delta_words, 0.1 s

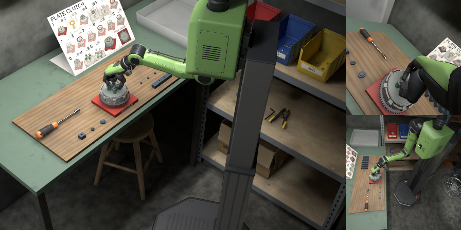R -204 1349 1589, 0 100 0, -93 0 36, 0, tips 16 35 107, 20 55 109, 6 44 69, -10 42 62. Base. Camera 2317, 3 69 73, 100 -4 0

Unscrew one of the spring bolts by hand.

R down 1 tipaway 0t498510496i502491496m500500500r500500499 B500500500
